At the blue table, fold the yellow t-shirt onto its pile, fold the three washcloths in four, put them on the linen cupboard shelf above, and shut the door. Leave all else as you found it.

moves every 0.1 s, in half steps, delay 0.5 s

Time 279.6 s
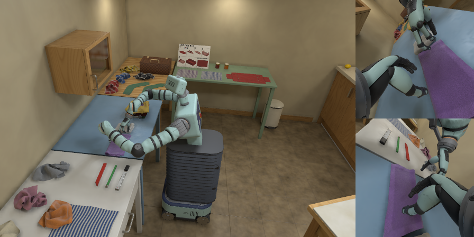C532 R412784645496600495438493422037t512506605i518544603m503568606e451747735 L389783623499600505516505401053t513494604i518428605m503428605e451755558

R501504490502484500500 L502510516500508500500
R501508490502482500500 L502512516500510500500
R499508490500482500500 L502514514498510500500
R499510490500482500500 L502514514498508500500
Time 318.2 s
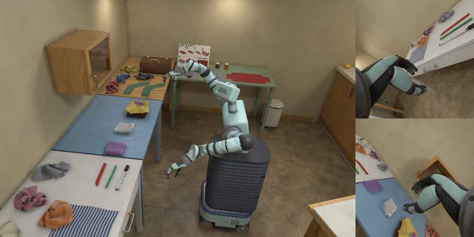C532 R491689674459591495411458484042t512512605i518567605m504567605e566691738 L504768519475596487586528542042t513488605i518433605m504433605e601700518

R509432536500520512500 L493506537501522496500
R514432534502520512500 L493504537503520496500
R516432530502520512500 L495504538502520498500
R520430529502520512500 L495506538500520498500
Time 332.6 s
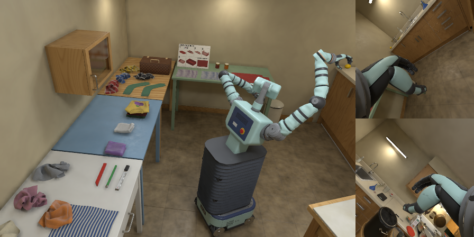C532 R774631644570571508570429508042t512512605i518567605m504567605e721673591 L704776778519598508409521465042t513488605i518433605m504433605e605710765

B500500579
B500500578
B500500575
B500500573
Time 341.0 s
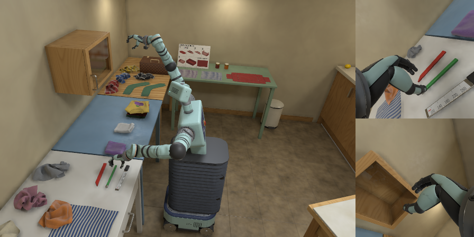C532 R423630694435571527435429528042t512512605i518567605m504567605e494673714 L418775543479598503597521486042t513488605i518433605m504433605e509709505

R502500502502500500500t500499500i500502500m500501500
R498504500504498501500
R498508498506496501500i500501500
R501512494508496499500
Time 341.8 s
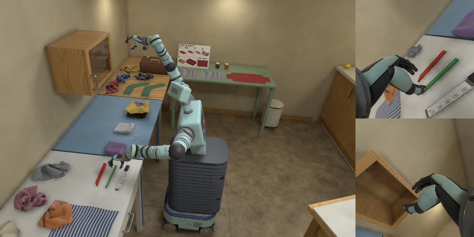C532 R421631693435570528435429527044t512512604i518568605m504567605e494674714 L417776542479598503597521486042t513488605i518433605m504433605e509710505

R488536482522486499500
R488536482524486499500
R486538482527486497500
R484538482527486497500
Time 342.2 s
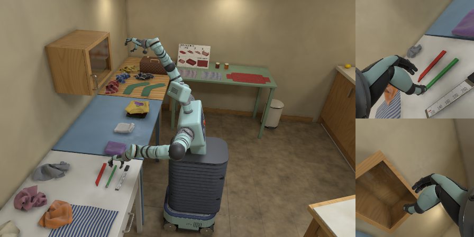C532 R420636691433568531434427517044t512511604i518568605m504568605e493676718 L417776542479598503597521486042t513488605i518433605m504433605e509710505

R484536482524486499500
R485536480524486499500
R482536482524486499500
R482534482524486499500
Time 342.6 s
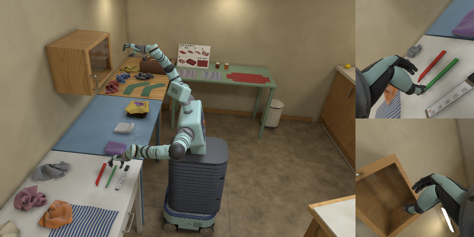C532 R417644687430562536433426498044t512511604i518568605m504568605e491680723 L417776543479598503597521486042t513488605i518433605m504433605e509710505

R482534482527486497500
R482534482527486497500
R482534482524486499500e491514507
R480534481524486499500
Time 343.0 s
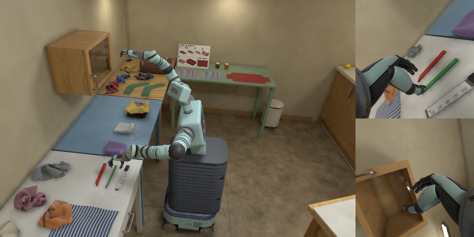C532 R413652683427555541433430476044t512511604i518568605m504568605e488685726 L417776543479598503597521486042t513488605i518433605m504433605e509710505

R479532479524486499500
R479532477526486499500
R479534475526486499500
R479534473524486499500
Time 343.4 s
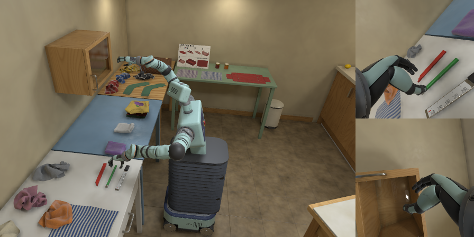C532 R408660678423547543436437455044t512511604i518568605m504568605e486688728 L417776543479598503597521486042t513488605i518433605m504433605e509710505

R477532473524486499500
R476532471526486499500
R475534473526486499500
R473532472525486497500
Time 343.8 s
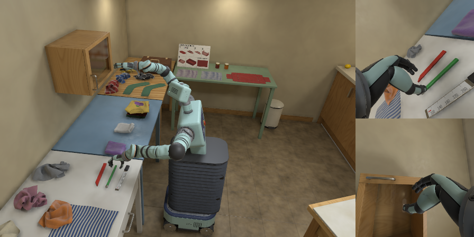C532 R402668673419539544442448437044t512511604i518568605m504568605e483691729 L417776543479598503597521486042t513488605i518433605m504433605e509710505

R471530474525486497500
R471528478526484499500
R470526484526484501500
R467524488524486499500
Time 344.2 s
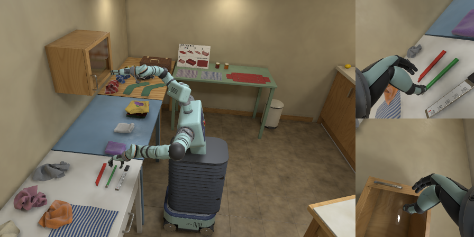C532 R396676666415531542449463423044t512511604i518568605m504568605e479694727 L417776543479598503597521486042t513488605i518433605m504433605e509710505

R467520494522488499500
R466516499520488499500e490504487
R465512505514492500500
R466506512508496501500
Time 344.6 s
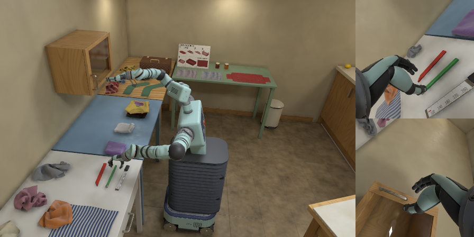C532 R389683660411524538457480412044t512511604i518568605m504568605e475697724 L417776542479598503597521486042t513488605i518433605m504433605e509709505

R470506514
R474504515
R482500512
R491498507
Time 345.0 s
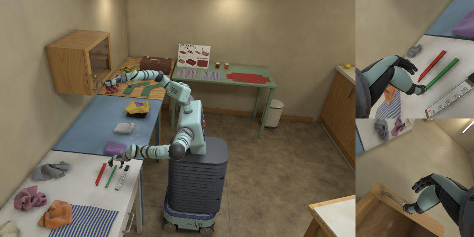C532 R381688658407519532466497406044t512511604i518568605m504568605e472699721 L417776543479598503597521486042t513488605i518433605m504433605e509709505

hold
R502496502
hold
hold
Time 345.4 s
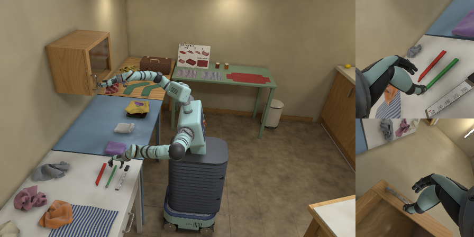C532 R373690660407517532468500405044t512511604i518568605m504568605e470701719 L417776543479598503597521486042t513488605i518433605m504433605e509709505

R497498504
R491500507
R487500508
R483502510
R481502510
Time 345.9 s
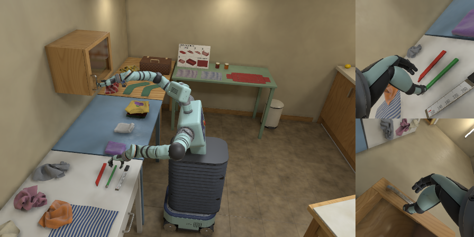C532 R372690661407517531468500405044t512511604i518568605m504568605e469701718 L417776542479598503597521486042t513488605i518433605m504433605e509709505

R481500510
R485500508
R491500507
R497498504
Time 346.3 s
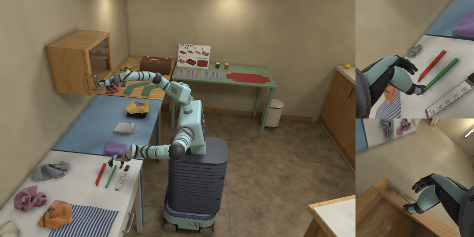C532 R369691661407517531468500405044t512511604i518568605m504568605e468702718 L417776542479598503597521486042t513488605i518433605m504433605e509709505

hold
hold
Rt500503500i500497500m500497500
Rt500505500i500495500m500495500
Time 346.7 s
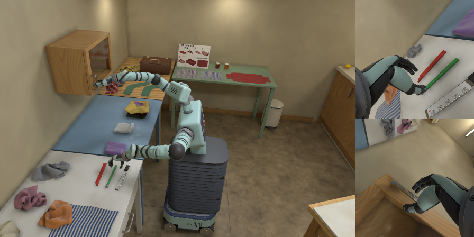C532 R364692663407517532468500405044t512511604i518568605m504568605e467703715 L417776542479598503597521486042t513488605i518433605m504433605e509709505

Rt500505500m500495500
Rt500505500i500495500m500495500
Rt500504500i500496500m500495500
Rt500504500i500496500m500495500
Rt500504500i500496500m500495500
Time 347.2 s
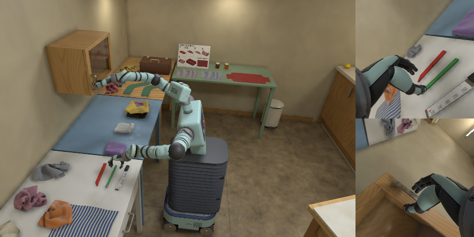C532 R364692663407517531468500405041t512512605i518566605m504566605e466703715 L417776542479598503597521486042t513488605i518433605m504433605e509709505

Rt500504500i500496500m500495500
Rt500505500i500496500m500495500
Rt500505500i500496500m500495500
Rt500505500i500496500m500495500
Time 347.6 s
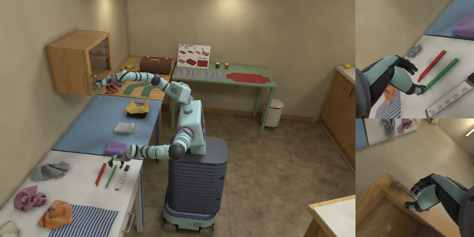C532 R364692663407517532468500405030t513518605i518561605m504560605e466703715 L417776543479598503597521486042t513488605i518433605m504433605e509709505

Rt500505500i500496500m500495500
Rt500505500i500496500m500495500
Rt500505500i500495500m500495500
Rt500505500i500495500m500495500
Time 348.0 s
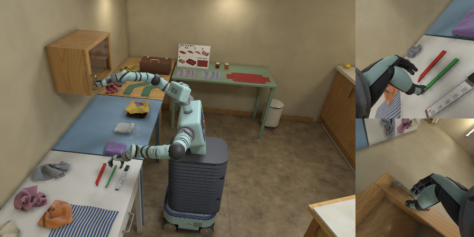C532 R364692663407517532468500405019t513523605i518556605m504554605e466703715 L417776543479598503597521486042t513488605i518433605m504433605e509709505

Rt500505500i500495500m500495500
Ri500495500
Rt500502499i500499499m500499499
Rt501516494i499491496m500496497
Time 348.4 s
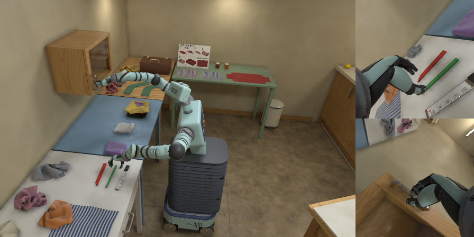C532 R364692663407517532468500405008t513529605i518551605m504548606e466703715 L417776543479598503597521486042t513488605i518433605m504433605e509709505

Rt504529485i499482491m500492495
Rt505535478i498477487m501489493
Rt505532479m501490494
Rt505529481i499478487
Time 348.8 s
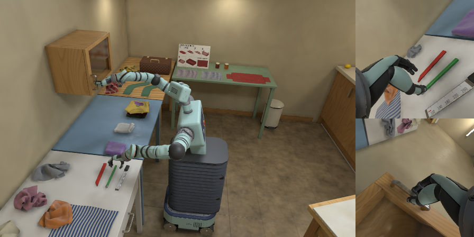C532 R364692663407517532468500405000t513532605i518547606m504543606e466703715 L417776543479598503597521486042t513488605i518433605m504433605e509709505

Rt505528482i498478487
hold
hold
hold
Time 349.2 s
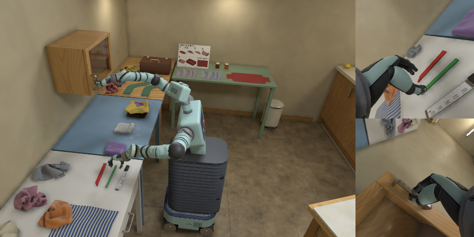C532 R363692664407517532468500405000t513539602i517544604m503538603e466704715 L417776543479598503597521486042t513488605i518433605m504433605e509709505

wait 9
Rt505529481i498479488
R515496492
R517496492500498500500
R519496492
R521496493
R521496493500498500500
R517496492
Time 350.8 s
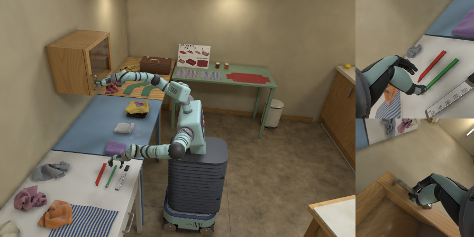C532 R363692664407517532468500405000t513539602i518544604m503538602e466703715 L417776543479598503597521486042t513488605i518433605m504433605e510709505

R517496492500498500500
R519496494500496500500
R521496495
R523496493
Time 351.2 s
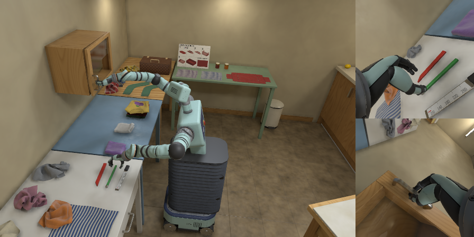C532 R365692664407518531468500405000t513539602i518544604m504537602e467703717 L417775543479598503597521486042t513488605i518433605m504433605e510709505

R525496493500498500500
R527496494500496500500
R529496496
R533496496500496500500
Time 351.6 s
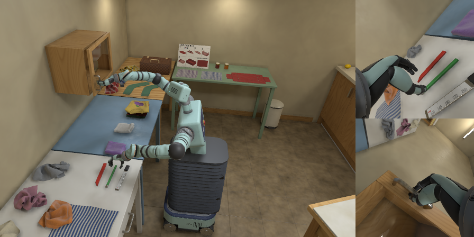C532 R368692664406518529470500405000t513539602i518544604m504537602e468703719 L417775543479598503597521486042t513488605i518433605m504433605e510709505

R539496497500496500500
R543496498500496500500
R544496500502494500500
R548496500500494500500
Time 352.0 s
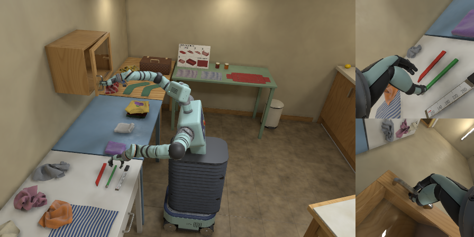C532 R373692665406518528472500404000t512539602i518543604m504537602e470703723 L417775543479598503597521486042t513488605i518433605m504433605e510709505

R552496503500494500500
R554496505500494500500
R556496507500494500500
R557496510500494500500
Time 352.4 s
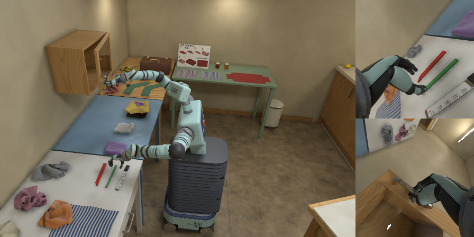C532 R380692665405517525475500403000t512540602i518543604m504537602e474703728 L417775543479598503597521486042t513488605i518433605m504433605e510709505

R557496510500494498500
R555496511500494498500
R555496513500494500500
R554496515500494500500
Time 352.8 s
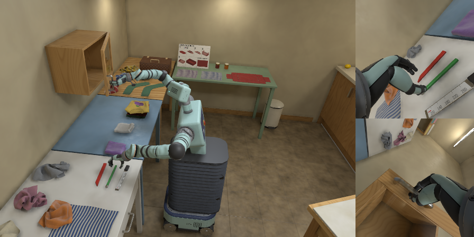C532 R390692667404517521479500402000t512540602i518543604m504537602e479703735 L417775543479598503597521486042t513488605i518433605m504433605e509709505

R554496517500492500500
R554496519500492500500
R554496521502494500500
R554496521502494500500
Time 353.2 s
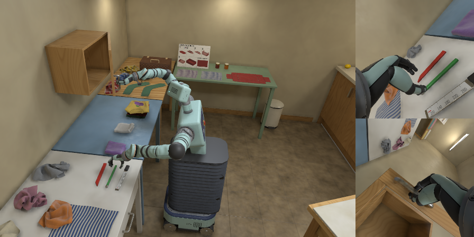C532 R401692670403517516483500401000t512540602i518543604m504537602e487703742 L417775543479598503597521486042t513488605i518433605m504433605e509709505

R551496523500494498500
R549496525500494498500
R549496525500494500500
R545496524500494500500
